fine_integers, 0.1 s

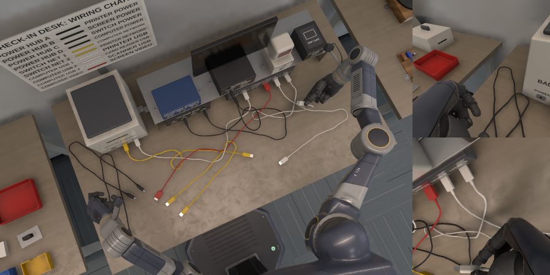R 466 -448 869, -33 89 -30, 23 -23 -95, 0, tips 12 32 125, 17 49 125, 6 45 63, -10 42 56, -22 42 51. L 457 330 874, 38 -29 -88, -61 -79 0, 13, tips 17 -27 107, 17 -67 108, 7 -43 74, -10 -40 66, -22 -39 59. Base. Camera 302 36 1996, 17 -8 -98, -42 -91 0
46599,-44779,86940,-18239,-4541,1525,0,1245,3239,12462,1730,4880,12488,648,4468,6296,-989,4240,5613,-2194,4152,5112,45702,33027,87360,27501,-9308,6922,1321,1695,-2700,10652,1717,-6712,10805,653,-4330,7446,-978,-3992,6577,-2161,-3911,5943,0,0,0

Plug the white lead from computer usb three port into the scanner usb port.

47986,-44281,87305,-17616,-1355,243,0,2154,7136,10663,2428,1469,10350,649,4544,6301,-1069,4315,5534,-2131,4072,5173,45676,33039,87366,27500,-9306,6922,1349,1730,-2717,10679,1655,-6765,10824,653,-4335,7462,-984,-3990,6587,-2150,-3860,5955,-1,4,-1
